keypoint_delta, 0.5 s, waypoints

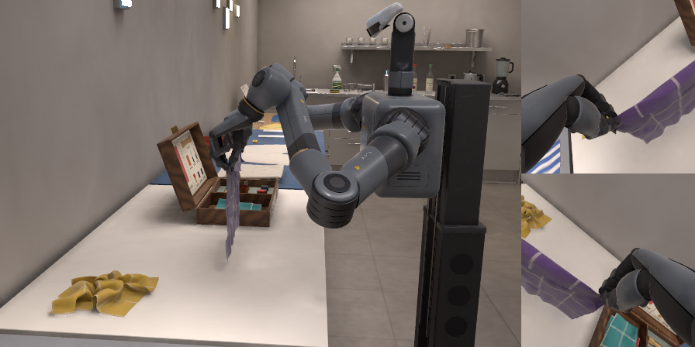R -61 291 1682, -1 100 -1, -100 -1 4, 0, tips 16 39 124, 24 49 125, 6 48 124, -14 43 56. L -78 292 1442, 0 100 1, 99 0 -14, 0, tips 17 -38 124, 24 -52 125, 6 -48 123, -14 -43 56. Base. Camera 1415, 0 21 98, 100 -1 0

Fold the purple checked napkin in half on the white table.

R500500500t504527488i499484493m500490494r500500500 L500500500t504473488i499515494m500509495r500501500 B500500500
